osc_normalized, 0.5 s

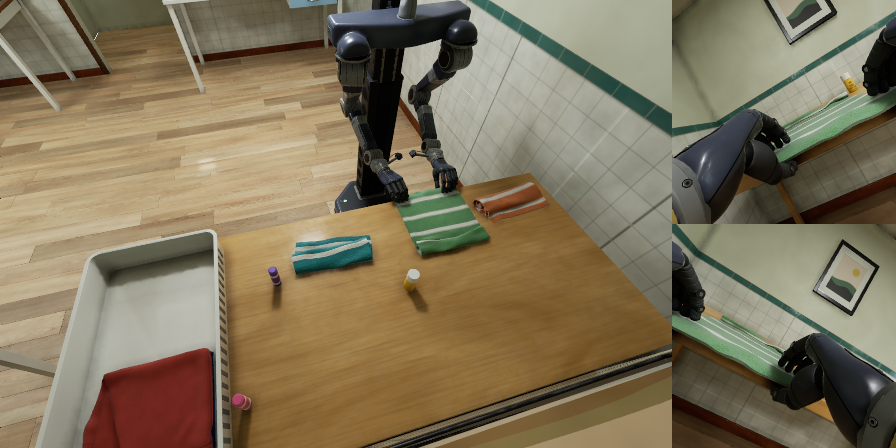R 432 -86 803, 75 18 -64, 64 1 76, 30, tips 15 24 124, 21 70 125, 4 68 125, -12 69 122, -27 71 109. L 430 90 802, 76 -16 -63, -64 -1 -77, 29, tips 15 -25 125, 21 -68 126, 4 -68 125, -12 -69 122, -28 -71 109. Base. Camera 1155 -548 1733, -58 14 -80, 25 97 -1

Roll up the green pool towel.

[-0.021, 0.000, 0.033, 0.006, 0.002, -0.003, 0.73, 0.001, 0.046, 0.000, 0.000, -0.046, 0.004, 0.000, -0.049, 0.001, 0.000, -0.049, 0.000, -0.001, -0.049, 0.000, -0.016, -0.001, 0.036, 0.002, 0.003, -0.003, 0.79, -0.005, -0.045, 0.000, 0.000, 0.057, 0.001, 0.000, 0.048, 0.000, 0.000, 0.052, 0.000, 0.000, 0.051, 0.000, 0.000, 0.000, 0.000]
